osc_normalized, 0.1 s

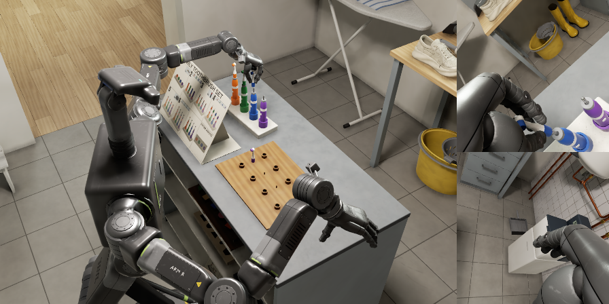R 559 -234 389, 0 0 -100, 100 0 0, 96, tips 15 -12 123, 21 106 124, 4 106 125, -13 107 122, -28 104 102. L 402 707 232, 0 0 -100, -95 -32 0, 5, tips 14 -35 124, 24 -54 126, 7 -55 125, -10 -43 56, -22 -42 51. Base. Camera 255 -985 1398, 1 73 -68, 100 -4 -3

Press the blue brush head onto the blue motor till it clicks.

[0.000, 0.000, 0.000, 0.000, 0.000, 0.000, -1.00, 0.000, 0.000, 0.000, 0.000, 0.000, 0.000, 0.000, 0.000, 0.000, 0.000, 0.000, 0.000, 0.000, 0.000, 0.000, 0.008, 0.001, -0.008, 0.005, 0.005, 0.056, 1.00, 0.000, 0.000, 0.000, 0.000, 0.000, 0.000, 0.000, 0.000, 0.000, 0.000, 0.000, 0.000, 0.000, 0.000, 0.000, 0.000, 0.000, 0.000]
